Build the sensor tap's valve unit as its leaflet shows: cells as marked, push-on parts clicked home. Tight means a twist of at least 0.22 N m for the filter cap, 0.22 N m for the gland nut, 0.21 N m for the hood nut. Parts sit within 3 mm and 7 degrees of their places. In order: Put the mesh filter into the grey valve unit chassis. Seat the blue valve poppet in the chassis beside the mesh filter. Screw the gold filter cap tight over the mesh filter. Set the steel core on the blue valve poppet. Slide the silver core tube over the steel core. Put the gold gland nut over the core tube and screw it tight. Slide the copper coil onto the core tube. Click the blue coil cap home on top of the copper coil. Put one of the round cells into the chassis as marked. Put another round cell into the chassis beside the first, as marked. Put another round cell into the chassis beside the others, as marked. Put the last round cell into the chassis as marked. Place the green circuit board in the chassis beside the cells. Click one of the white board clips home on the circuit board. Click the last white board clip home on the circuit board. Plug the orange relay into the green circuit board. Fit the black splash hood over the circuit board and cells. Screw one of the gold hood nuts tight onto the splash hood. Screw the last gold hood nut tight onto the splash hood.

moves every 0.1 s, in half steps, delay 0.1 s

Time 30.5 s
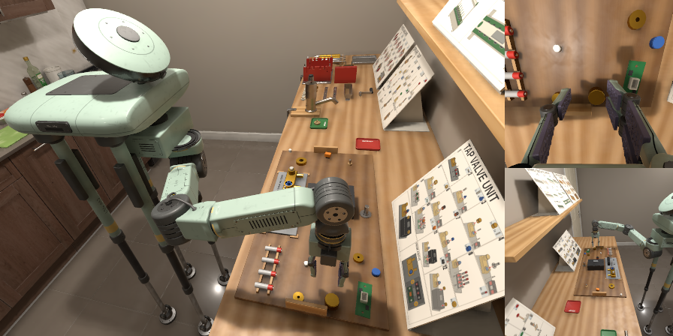C537 R526663339500600502596501472052e441622361

R506546470
hold
R502508498
hold
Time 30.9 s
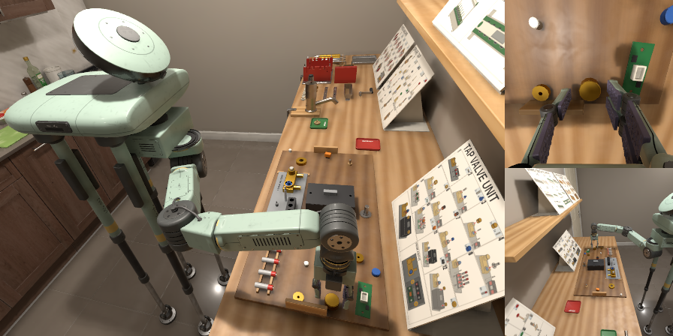C537 R527669335500600501596500473052e442625360

hold
R502510500
R502522500500502500500
R502528500
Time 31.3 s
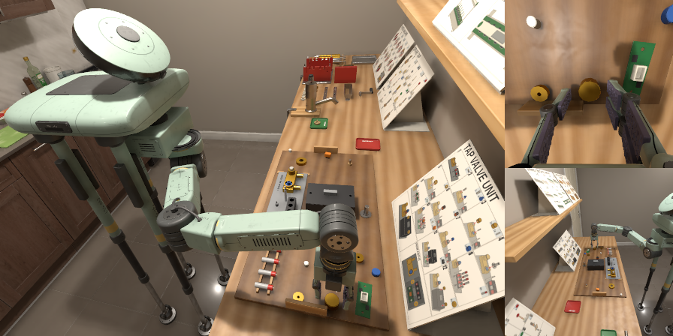C537 R527672335500600500596500472052e441626360

R502524500
R502514502
R500506502
hold
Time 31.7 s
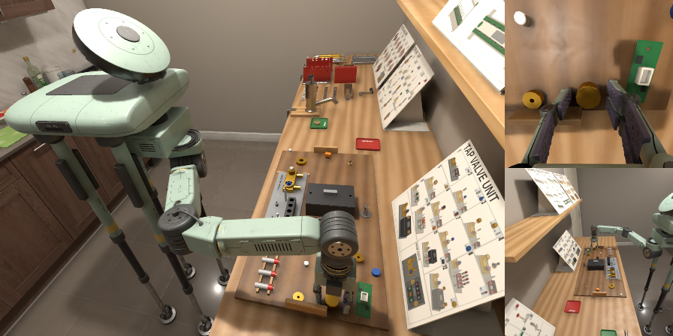C537 R527675335500600500596500472052e441628360

R500500498500500500476
hold
R500500500
hold
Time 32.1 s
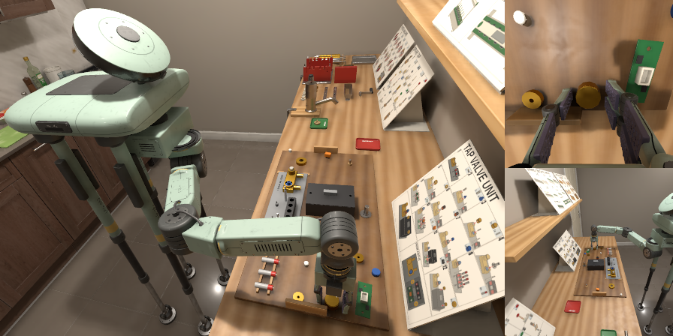C537 R527675335500600500596500472041e441628360

hold
hold
hold
R500500500498500500493
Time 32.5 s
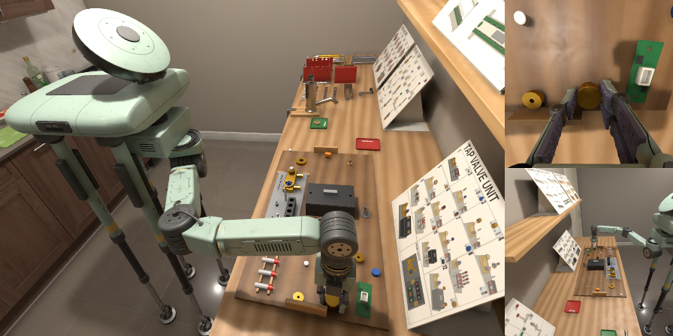C537 R527675335500600500596500472033e441628360

R500500500498500500504
R500500500500500500500
hold
hold
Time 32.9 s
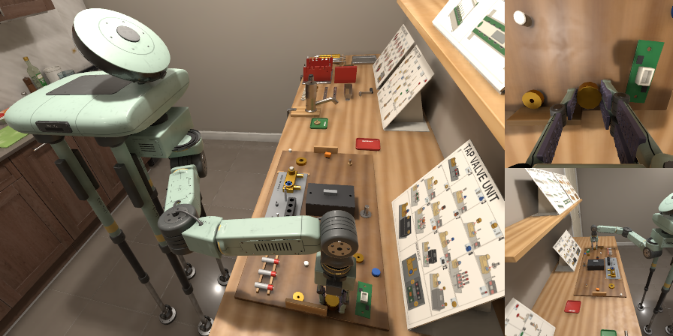C537 R527675335500600500596500472033e441627360

hold
hold
R500480510500494500500
R499458523500486500500
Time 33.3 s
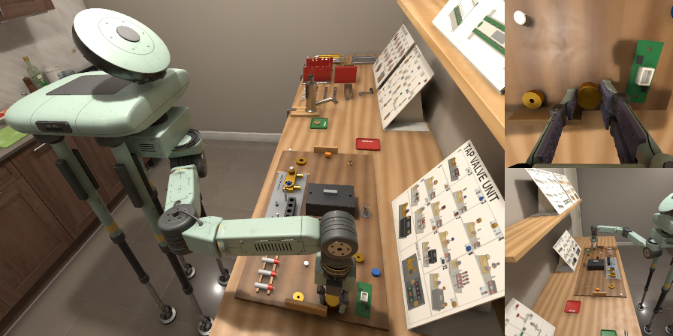C537 R527674336500600500596500473033e441627360

R496430546500472500500
R494416567500460500500
R492422594500444500500e482440512
R490444613500432500500e484446512
